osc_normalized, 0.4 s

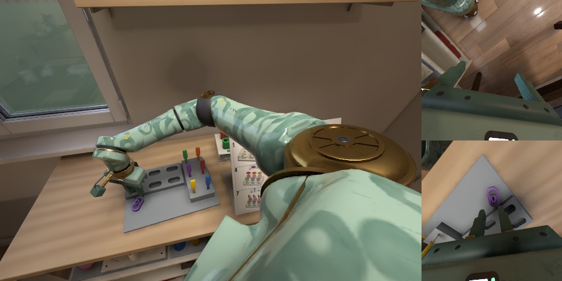R 499 -168 883, 0 -1 -100, 92 40 0, 28. L 323 430 798, 0 0 -100, 0 100 0, 110. Base. Head -54 43. Camera 103 -67 1415, 43 -60 -68, -81 -58 0

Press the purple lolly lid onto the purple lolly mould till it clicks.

[0.002, 0.086, -0.116, 0.000, 0.000, 0.000, 0.50, 0.000, 0.000, 0.000, 0.000, 0.000, 0.000, -1.00, 0.000, 0.000, 0.000, 0.000, 0.000]
